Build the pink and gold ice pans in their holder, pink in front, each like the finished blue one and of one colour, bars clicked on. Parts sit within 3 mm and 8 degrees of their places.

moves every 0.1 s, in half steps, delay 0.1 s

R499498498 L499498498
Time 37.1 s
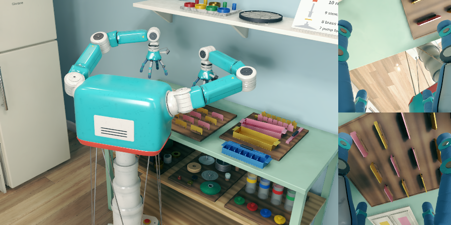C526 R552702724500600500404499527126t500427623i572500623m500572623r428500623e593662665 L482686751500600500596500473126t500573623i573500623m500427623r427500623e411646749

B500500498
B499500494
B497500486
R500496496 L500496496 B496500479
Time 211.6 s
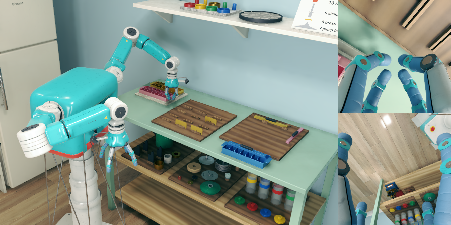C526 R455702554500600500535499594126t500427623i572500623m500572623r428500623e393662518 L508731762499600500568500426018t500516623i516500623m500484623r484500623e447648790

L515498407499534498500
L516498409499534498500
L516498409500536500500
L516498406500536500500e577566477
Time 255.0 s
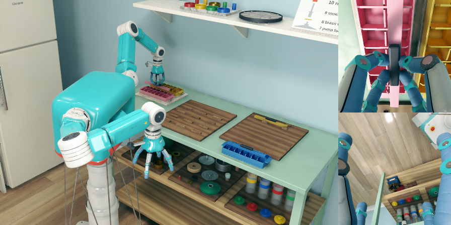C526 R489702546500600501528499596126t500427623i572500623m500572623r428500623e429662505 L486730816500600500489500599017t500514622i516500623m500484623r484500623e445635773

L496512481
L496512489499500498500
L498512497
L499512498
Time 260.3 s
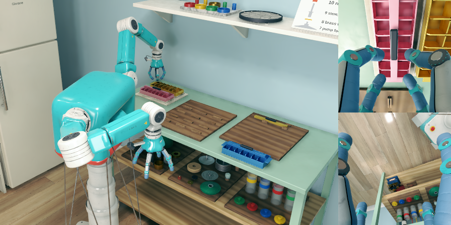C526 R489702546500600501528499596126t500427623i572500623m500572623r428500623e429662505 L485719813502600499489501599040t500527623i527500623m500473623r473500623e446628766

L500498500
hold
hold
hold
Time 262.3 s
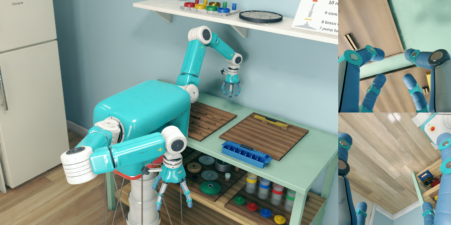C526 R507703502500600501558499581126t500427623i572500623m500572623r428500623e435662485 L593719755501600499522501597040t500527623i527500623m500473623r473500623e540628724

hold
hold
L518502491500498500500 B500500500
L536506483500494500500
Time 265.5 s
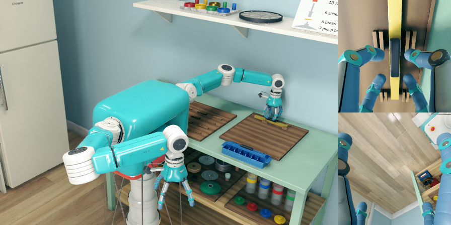C526 R507702503501600500558499582126t500427623i572500623m500572623r428500623e438662484 L650743729500600500490500600040t500527623i527500623m500473623r473500623e578681729

L498518501
L500508500
hold
L498500501
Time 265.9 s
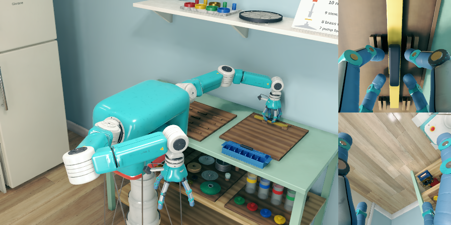C526 R507702503501600500558499582126t500427623i572500623m500572623r428500623e438662484 L650746728500600500490500600040t500527623i527500623m500473623r473500623e578683729

hold
hold
Lt500495500i496500500m500505500r505500500
L498500501
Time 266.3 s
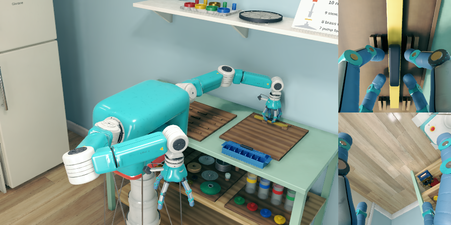C526 R507703503501600500558499582126t500427623i572500623m500572623r428500623e437662484 L650746729500600500491500600039t500526623i526500623m500474623r474500623e578683729

Li496500500m500505500
Lt500495500i496500500m500505500r505500500
Lt500495500i496500500m500505500r505500500
Li496500500m500505500
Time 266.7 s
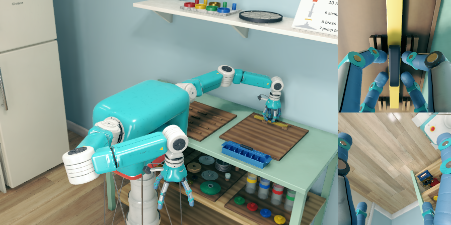C526 R507703503501600500558499582126t500427623i572500623m500572623r428500623e437662484 L650746729500600500490500600029t500521623i522500623m500479623r479500623e578683729

Lt500495500i496500500m500505500r505500500
Lt500495500i496500500m500505500r505500500
Lt500499500i496500500m500500499r501500500
Lt500494497i492500497m500510496r508500496
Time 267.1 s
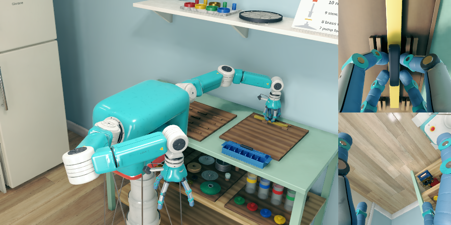C526 R507703503501600500558499582126t500427623i572500623m500572623r428500623e437662484 L650745729500600500491500600021t500517624i519500623m500482624r483500624e578683729

Lt500483489i476500485m500527483r525500484
L498500501t500473481i464500471m500539470r537500470
L498498501t500471478i461500465m500541463r540500464
L498494501
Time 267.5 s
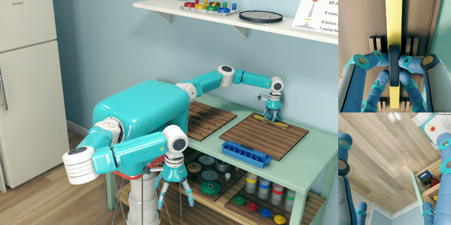C526 R507703503501600500558499582126t500427623i572500623m500572623r428500623e437662484 L650746729500600500491500600017t500514622i517500623m500484623r484500623e578683729

L498482501
L498466501
L500444500
L500426500
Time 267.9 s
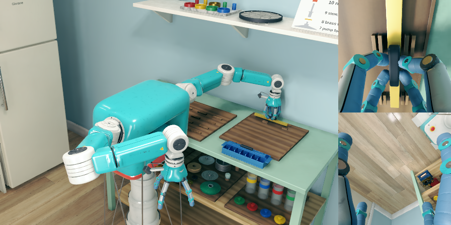C526 R507702503501600500558499582126t500427623i572500623m500572623r428500623e437662484 L650739729500600500491500600017t500514621i517500623m500484623r484500623e578679730

L500416500
L500414500
L500422500
L500442500
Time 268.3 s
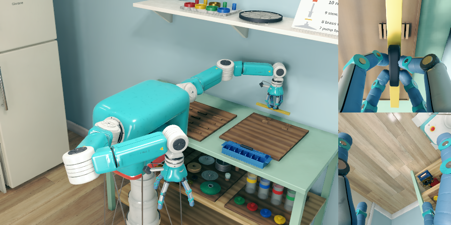C526 R507702503501600500558499582126t500427623i572500623m500572623r428500623e437662484 L650723728500600500490500600017t500514621i517500623m500484623r484500623e578674729

L499464503
L498484501
hold
hold
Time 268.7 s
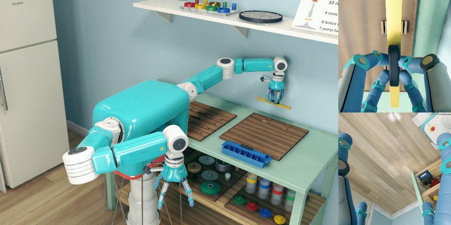C526 R507703503501600500558499582126t500427623i572500623m500572623r428500623e437662484 L650717729500600500490500600017t500514621i517500623m500484623r484500623e578672728

hold
hold
hold
L500498500
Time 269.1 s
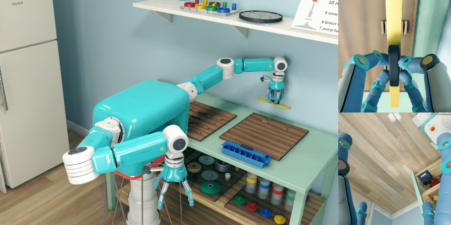C526 R507702503501600500558499582126t500427623i572500623m500572623r428500623e437662484 L650717729500600500490500600017t500514621i517500623m500484623r484500623e578672728

hold
hold
hold
B496500504
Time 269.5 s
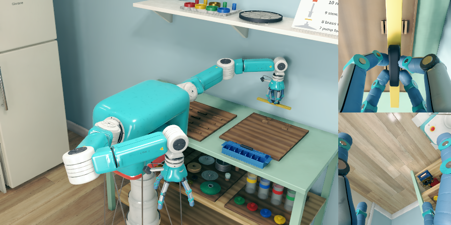C526 R507703503501600500558499582126t500427623i572500623m500572623r428500623e437662484 L650717728500600500491500600017t500514621i517500623m500484623r484500623e578672728

B486500515
B472499533
R495492508 L491494508 B459499548
L491494508 B450500557
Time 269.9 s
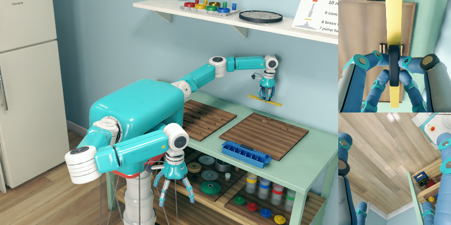C526 R506702511500600501551499586126t500427623i572500623m500572623r428500623e438662487 L631717747500600500483500599017t500514621i517500623m500484623r484500623e559672741

B445501567
R502500499 L500500500 B444501575
L498498501 B447501577
B454503573
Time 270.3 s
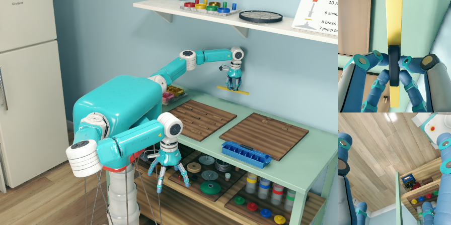C526 R502702529501600500538499592126t500427623i572500623m500572623r428500623e438662495 L589717781500600500468500595017t500514621i517500623m500484623r484500623e520672764

B464504565
B478504552
hold
R502500499 L506500499
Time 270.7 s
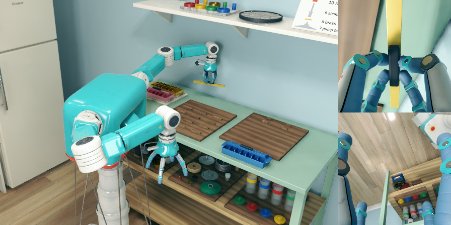C526 R504702540501600500528499596126t500427623i572500623m500572623r428500623e445662499 L563717801500600500458500591017t500514621i517500623m500484623r484500623e496672776

L507500496
R493498497 L500494496
hold
R498496501 L498498501
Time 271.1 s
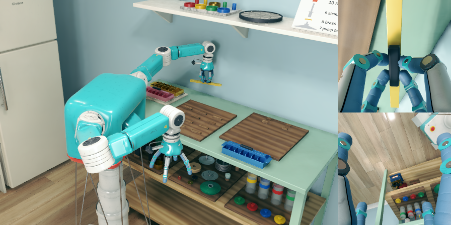C526 R504702541501600500527499596126t500427623i572500623m500572623r428500623e446662499 L562717802500600500457500590017t500514621i517500623m500484623r484500623e495672776

hold
hold
hold
hold
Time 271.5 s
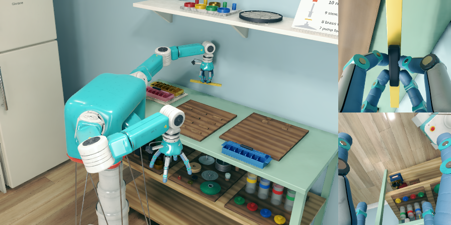C526 R505702541500600501526499596126t500427623i572500623m500572623r428500623e446662499 L562717802500600500457500590017t500514621i517500623m500484623r484500623e494672776

L478500513500504500500 B500500500
L455504529500508500500
L429506545500510500500
L415510553500514500500
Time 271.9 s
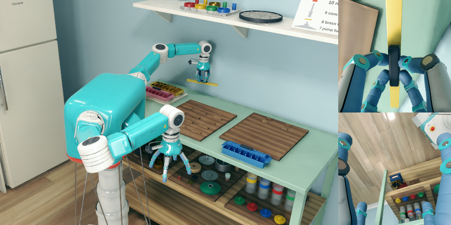C526 R504702541500600500526499596126t500427623i572500623m500572623r428500623e445662499 L553719807500600500462500592017t500514621i517500623m500484623r484500623e487664778

L411510558500514500500e466414478
L408508560499514498500e475440482
L406510561499514498500
L406512561500514500500
